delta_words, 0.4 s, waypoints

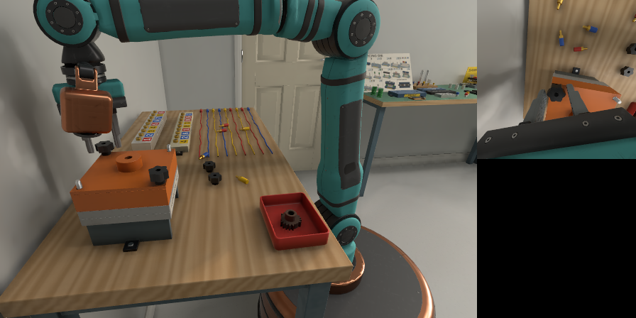R -275 205 482, 0 100 0, 86 0 51, 40. Camera 349, 0 45 89, 100 1 0

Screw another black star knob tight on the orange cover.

R down 1 cw 1 close 40
